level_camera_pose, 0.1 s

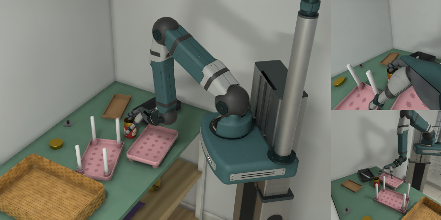R -156 1161 1594, -76 65 0, 0 0 100, 96, tips 15 -12 123, 21 105 124, 4 106 125. Base. Camera 1289, 0 56 83, 100 0 0
R461790648424565500500500600096t500500500i500500500m500500500 B500500500

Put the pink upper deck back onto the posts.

R462789648423564499502504600089t500511501i500486501m500488500
